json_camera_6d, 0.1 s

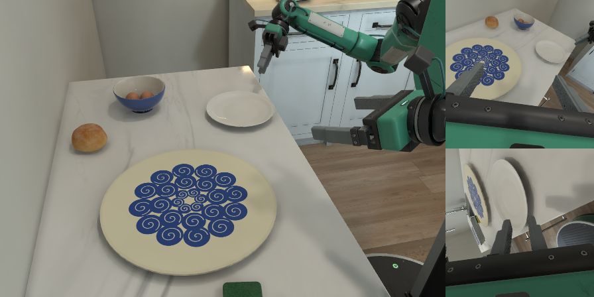R 122 -254 1244, -38 89 -23, 18 32 93, 26. L 192 -50 645, -62 -8 78, 72 -44 53, 110. Camera 619, 0 -80 -60
{"right": {"position": [0.122, -0.254, 1.244], "rotation": [-0.905, -0.313, 0.286, 0.184, 0.319, 0.930], "gripper": 0.026}, "left": {"position": [0.192, -0.050, 0.645], "rotation": [-0.297, -0.894, -0.335, 0.723, -0.440, 0.533], "gripper": 0.110}}

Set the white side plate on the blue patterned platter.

{"right": {"position": [0.121, -0.241, 1.249], "rotation": [-0.901, -0.269, 0.340, 0.244, 0.335, 0.910], "gripper": 0.026}, "left": {"position": [0.192, -0.050, 0.645], "rotation": [-0.296, -0.894, -0.335, 0.723, -0.440, 0.533], "gripper": 0.110}}
